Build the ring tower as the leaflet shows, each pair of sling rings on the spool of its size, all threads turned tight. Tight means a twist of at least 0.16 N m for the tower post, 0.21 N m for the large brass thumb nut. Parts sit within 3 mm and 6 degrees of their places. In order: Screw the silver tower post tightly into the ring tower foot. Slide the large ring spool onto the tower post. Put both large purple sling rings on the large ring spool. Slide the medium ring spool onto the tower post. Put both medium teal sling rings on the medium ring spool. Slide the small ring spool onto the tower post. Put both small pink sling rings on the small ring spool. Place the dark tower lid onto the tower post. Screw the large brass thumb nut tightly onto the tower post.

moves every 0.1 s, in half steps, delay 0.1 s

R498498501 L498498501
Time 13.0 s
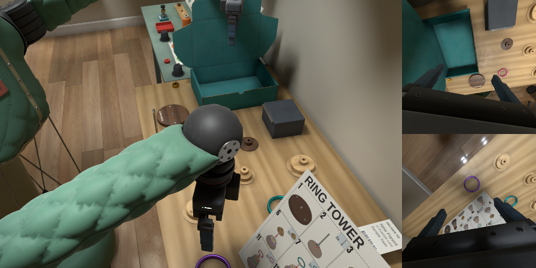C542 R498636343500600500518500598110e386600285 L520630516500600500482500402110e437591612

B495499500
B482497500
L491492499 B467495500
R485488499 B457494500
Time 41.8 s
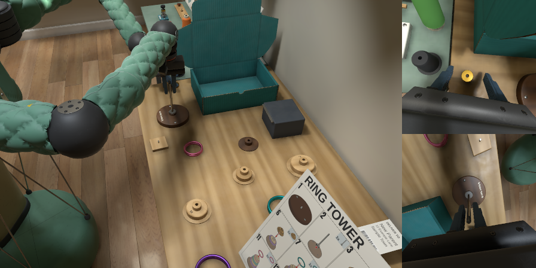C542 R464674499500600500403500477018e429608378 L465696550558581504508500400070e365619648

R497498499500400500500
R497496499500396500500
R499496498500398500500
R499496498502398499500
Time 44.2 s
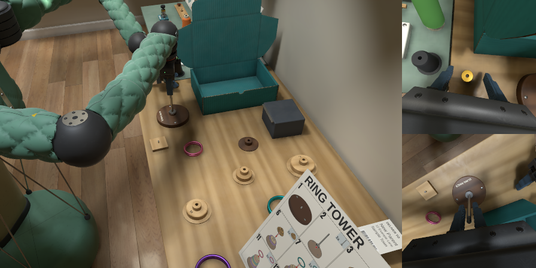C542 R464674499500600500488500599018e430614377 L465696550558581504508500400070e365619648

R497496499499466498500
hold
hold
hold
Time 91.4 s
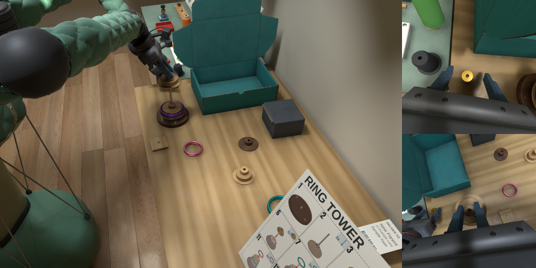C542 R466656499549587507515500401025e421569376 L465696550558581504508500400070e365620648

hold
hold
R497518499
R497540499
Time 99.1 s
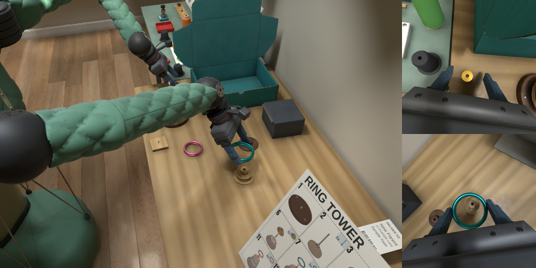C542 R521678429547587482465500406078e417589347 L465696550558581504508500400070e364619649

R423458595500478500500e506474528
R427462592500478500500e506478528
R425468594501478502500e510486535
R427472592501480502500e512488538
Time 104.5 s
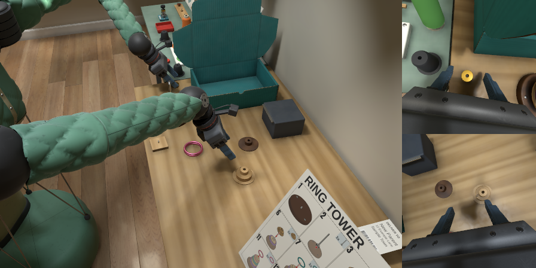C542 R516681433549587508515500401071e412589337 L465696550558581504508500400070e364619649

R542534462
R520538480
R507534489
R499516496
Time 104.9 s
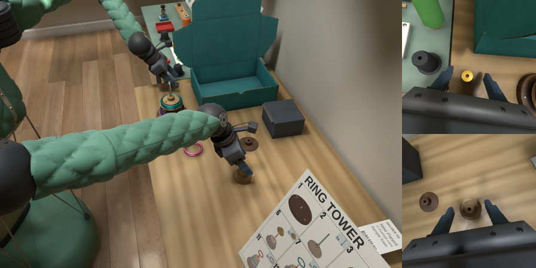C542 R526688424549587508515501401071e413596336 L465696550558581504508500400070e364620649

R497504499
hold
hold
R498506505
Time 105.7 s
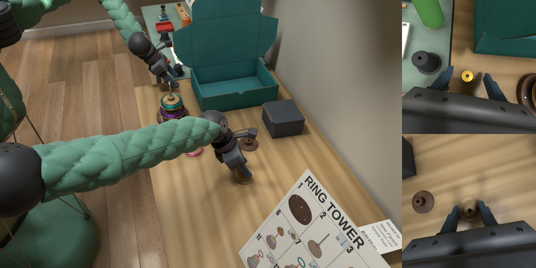C542 R526695425549587507515500401038e415599338 L465696550558581504508500400070e364620649

hold
hold
R497498499500500500463
R497498499
hold
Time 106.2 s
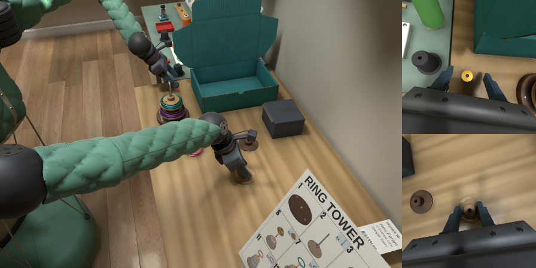C542 R526696425549587507515500401038e415600338 L465696550558581504508500400070e364620649

hold
hold
hold
R496472499e503490509
R495448504
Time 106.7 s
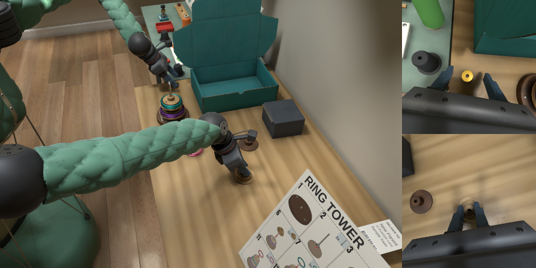C542 R526696425549587507515500401024e415600338 L465696550558581504508500400070e364620649

R485426516
R471422532
R453426553e503462520
R439444573e506462530
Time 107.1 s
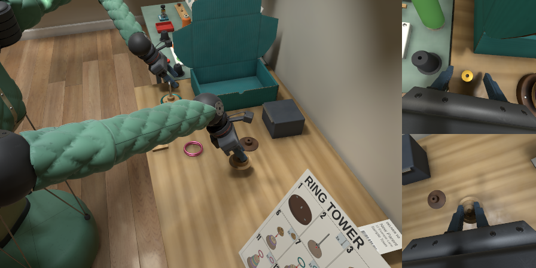C542 R522681430549587507515500401024e413592338 L465696550558581504508500400070e364619649

R431456582e511470536
R428460585e511472536
R430456584502500499500e512472540
R428450585e512468545
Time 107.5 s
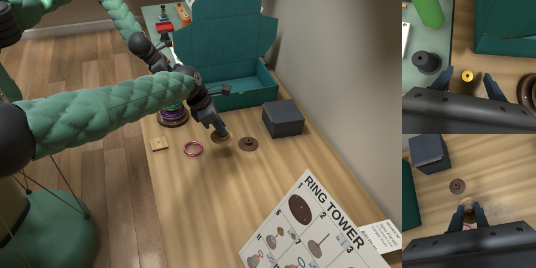C542 R507672448549587507515500401024e413582343 L465696550558581504508500400070e364620649

R429450580
R430450582
R430454582
R426458586e514472563
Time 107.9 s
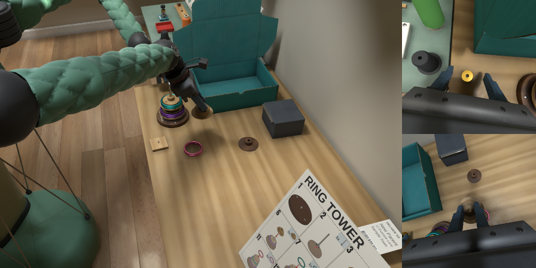C542 R492661466550586508515500401024e414574351 L465696550558581504508500400070e364620649

R426460586e513470567
R430458584e511472568
R433458581
R437464573
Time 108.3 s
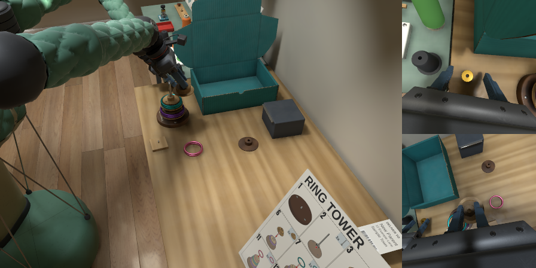C542 R477653485550586508515500401024e416565364 L465696550558581504508500400070e364620649

R446478562
R458494549
R473512533
R485522516e513514529
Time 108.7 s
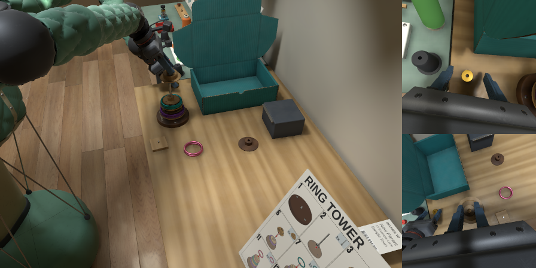C542 R467650498549587508515500401024e417562374 L465696550558581504508500400070e365620648

R493516505
hold
hold
hold
R497498497
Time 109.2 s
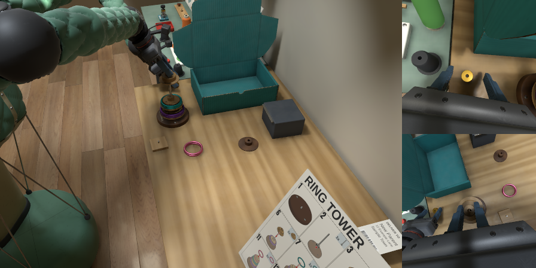C542 R466653499549587508515500401024e418563377 L465696550558581504508500400070e365620648

R497500497
R497504497
R497504499
R497506499
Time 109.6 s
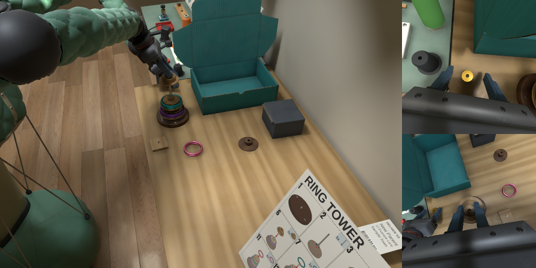C542 R466654499549587508515500401024e418563377 L465696550558581504508500400070e365620648

R497506499
R497504499
R497504499
R497504499
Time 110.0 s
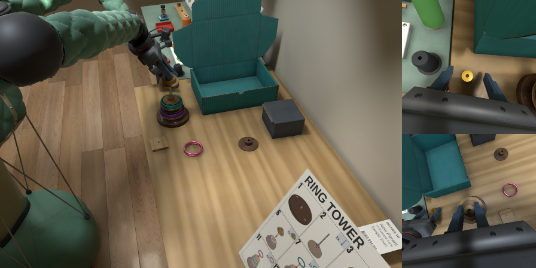C542 R466656499549587508515500401024e419564378 L465696550558581504508500400070e365620648

hold
hold
hold
R497516497
R497536497
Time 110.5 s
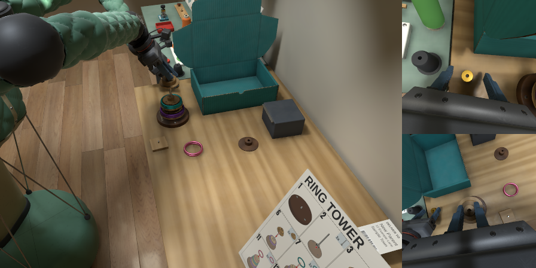C542 R466657499549587508515500401024e419565378 L465696550558581504508500400070e365620648

R499550498
R497552499e517536519
R497542497e514526521
R497530497500500500525e512526515
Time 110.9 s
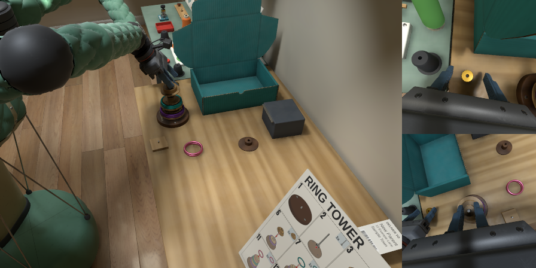C542 R466667499549587508515500401023e421570379 L465696550558581504508500400070e365620648

R497514497
R497504497
hold
hold
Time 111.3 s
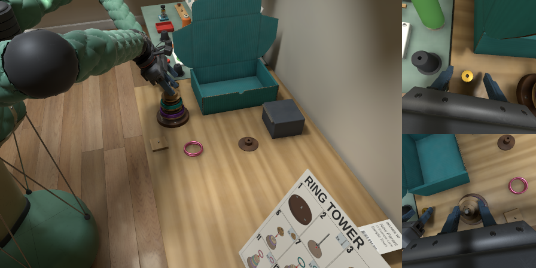C542 R466671499549587508515500401048e422572380 L465696550558581504508500400070e365620648

hold
hold
R490474497
R479454495
R464446487
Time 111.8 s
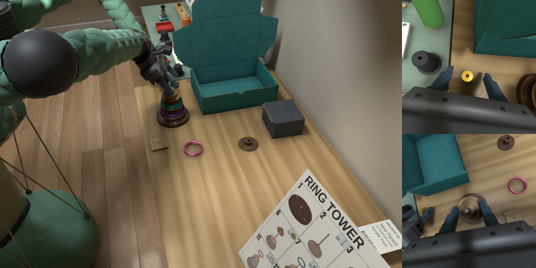C542 R465670499549587508515500401048e422571379 L465697550558581504508500400070e365620648

R456454477498500501500e485468486
R467472461
R483492447
R506520428
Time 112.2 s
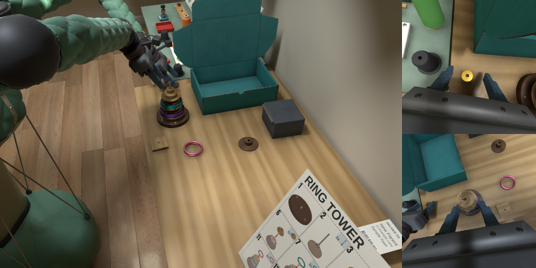C542 R458661494549587507515499401048e418564374 L465696550558581504508500400070e365620648

R528538418e496532440
R549550417e500542445
R560552425500502500540e503546454
R569556431499502498540e506552462
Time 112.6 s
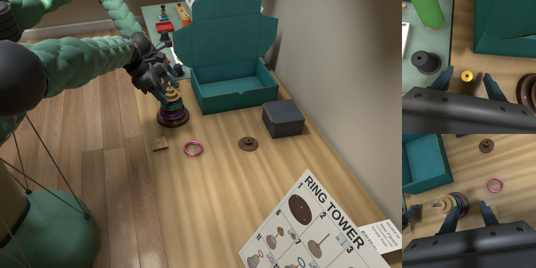C542 R464668478549587507515500401048e416569360 L465696550558581504508500400070e365620648

R568558435499500498540e506552470
R566556436500500500527e504550471
R559556439e506550475
R542556451e507548485
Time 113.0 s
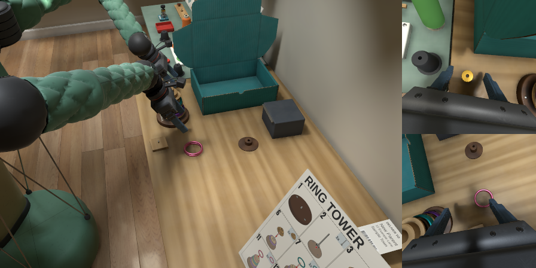C542 R479681464549587507515499401090e416578351 L465696550558581504508500400070e364620649

R525556468e511546496
R512544485e512540504
R504534494e511532507
R497518499
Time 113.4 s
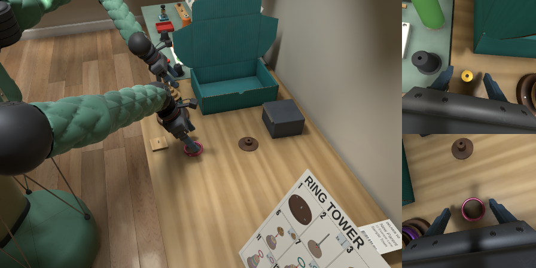C542 R486693456549587507515499401090e417586348 L465696550558581504508500400070e364619649

hold
R497496499
hold
R497498499
R498508494502500499500
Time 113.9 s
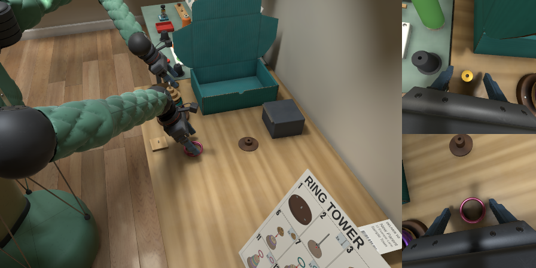C542 R486696456549587507515499401090e417588349 L465696550558581504508500400070e364620649

R497518491502500499486
R497522491
R498518494
R497510499
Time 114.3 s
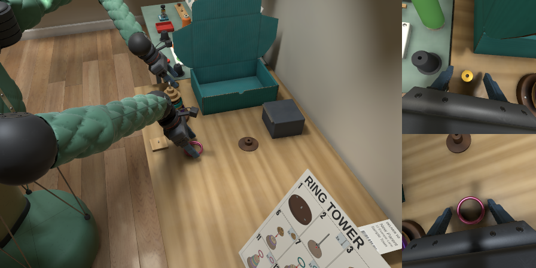C542 R486700455549587507515500401076e418591347 L465696550558581504508500400070e364620649

R497502499
hold
R497496499501500497460
R497498499501500497460
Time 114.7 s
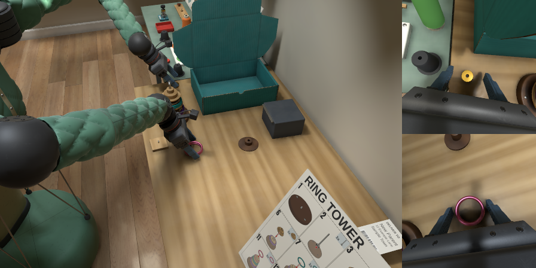C542 R486701455549587507515500401076e418593347 L465696550558581504508500400070e364620649

R499498498500500500490
R499498498500500500490
R497498499500500500490e506502511
R497498499
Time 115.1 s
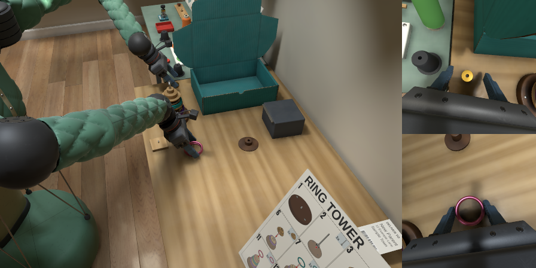C542 R486701455550586507515500401065e418593347 L465696550558581504508500400070e364620649

hold
hold
hold
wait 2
R497474499
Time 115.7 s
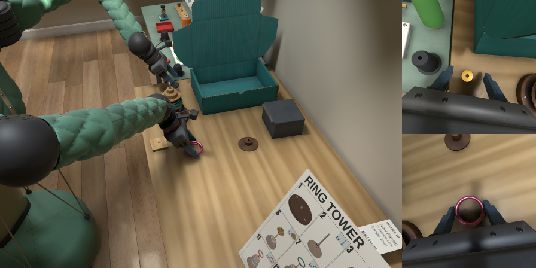C542 R486701455549587507515500401065e418592348 L465696550558581504508500400070e364619649

R496448501e495472504
R491420512e493454509
R484406527e495452517
R477406549e501452534
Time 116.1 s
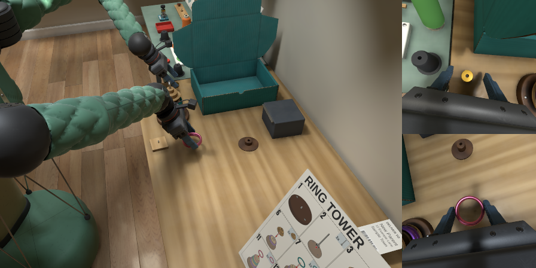C542 R485689457550586508515500401065e416586347 L465696550558581504508500400070e364620649

R468418566e509458548
R464420577e510460558
R464420577e509460561
R460422578e509464561
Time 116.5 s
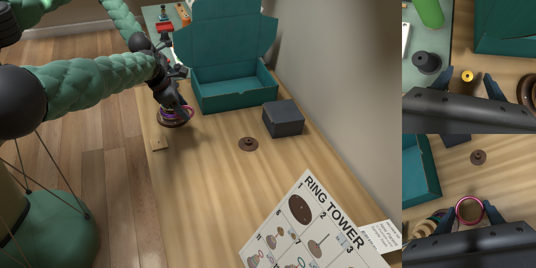C542 R479671472550587507515500401065e416574355 L465697550558581504508500400070e364619649

R459422581e508466563
R462432577500498500500e508472565
R465442574e508476565
R471464561e510488558
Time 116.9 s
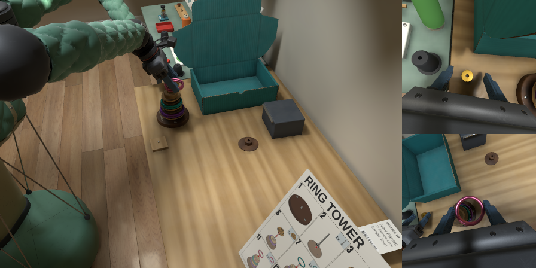C542 R470656489549587507515500401065e416564368 L465696550558581504508500400070e365620648

R477490549e513504548
R484518531e516518539
R489538517
R494546506
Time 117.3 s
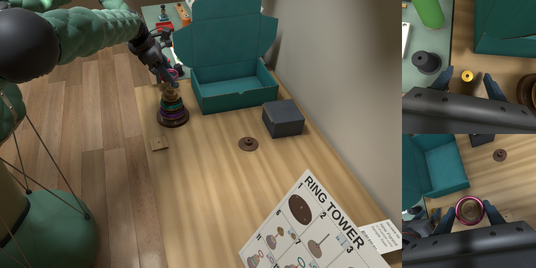C542 R466657499549587507515500401065e418562377 L465696550558581504508500400070e365620648

R496546501
R496544499
R497536499
R497520499e509518514
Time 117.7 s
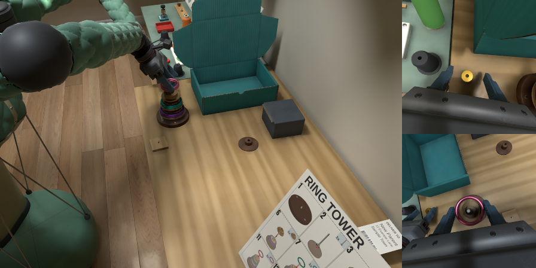C542 R466667499549587508515500401065e421568379 L465696550558581504508500400070e365620648

hold
hold
hold
hold
hold
